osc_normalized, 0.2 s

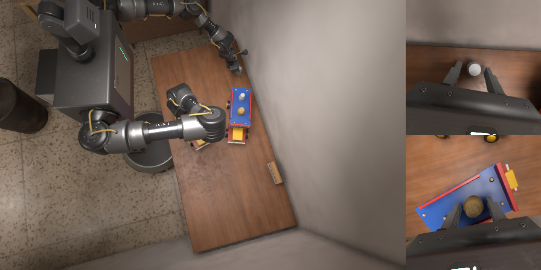R 368 -77 167, 24 5 -97, 17 -99 -1, 58. L 680 260 33, 43 0 -90, 0 -100 0, 52. Camera 402 -460 1310, 2 24 -97, 100 -7 0

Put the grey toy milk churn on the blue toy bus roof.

[0.002, 0.001, -0.001, 0.000, 0.000, 0.000, -0.05, 0.015, 0.000, -0.027, 0.000, 0.000, 0.000, 0.78]
